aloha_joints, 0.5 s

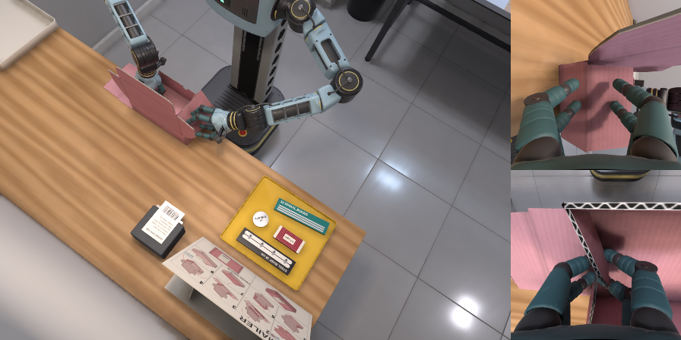R joints 93 29 -106 95 -92 79 155, 477 -102 19, 4 -7 -100, -3 100 -7, 0, tips 17 4 127, 19 17 130, -19 7 127, -19 -7 128. L joints 62 70 -75 110 -59 33 -65, 505 139 96, 35 -79 -50, 1 -54 84, 45, tips 19 31 131, 19 -31 131, -19 -30 131, -19 30 131. Torso joints 599. Base. Camera 972 566 1215, -37 -14 -92, -57 82 10
[1.076, 1.215, -1.317, 1.915, -1.029, 0.576, -1.141, 0.40, 0.019, 0.031, 0.131, 0.019, -0.031, 0.131, -0.019, -0.030, 0.131, -0.019, 0.030, 0.131, 1.622, 0.500, -1.844, 1.658, -1.609, 1.370, 2.700, 0.00, 0.017, 0.004, 0.127, 0.019, 0.017, 0.130, -0.019, 0.007, 0.127, -0.019, -0.007, 0.128, 0.599, 0.000, 0.000, 0.000]

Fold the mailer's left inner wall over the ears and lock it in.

[1.263, 1.145, -1.496, 2.098, -1.957, 0.625, -0.303, 0.40, 0.019, 0.031, 0.132, 0.019, -0.030, 0.131, -0.019, -0.031, 0.131, -0.019, 0.032, 0.132, 1.608, 0.482, -1.864, 1.649, -1.642, 1.353, 2.728, 0.00, 0.018, 0.023, 0.112, 0.019, 0.010, 0.131, -0.019, -0.005, 0.121, -0.019, 0.006, 0.121, 0.598, 0.000, 0.000, 0.000]
